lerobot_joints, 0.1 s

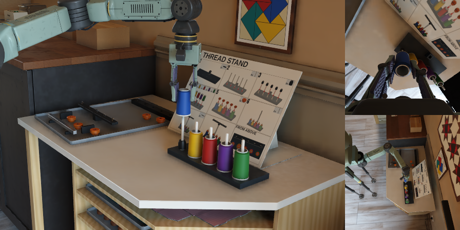R joints -17 103 86 88 77 94 73, 714 -264 189, 0 0 -100, 56 -83 0, 37. Torso joints 603. Base. Camera -231 -1182 538, 67 68 -30, 72 -69 2
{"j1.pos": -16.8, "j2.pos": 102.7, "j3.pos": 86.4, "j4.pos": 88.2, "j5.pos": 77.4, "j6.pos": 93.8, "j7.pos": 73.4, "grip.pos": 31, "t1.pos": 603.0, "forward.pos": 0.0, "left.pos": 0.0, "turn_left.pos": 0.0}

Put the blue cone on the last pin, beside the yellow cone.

{"j1.pos": -17.1, "j2.pos": 100.7, "j3.pos": 88.3, "j4.pos": 89.5, "j5.pos": 79.3, "j6.pos": 91.7, "j7.pos": 72.9, "grip.pos": 0, "t1.pos": 603.0, "forward.pos": 0.0, "left.pos": 0.0, "turn_left.pos": 0.0}
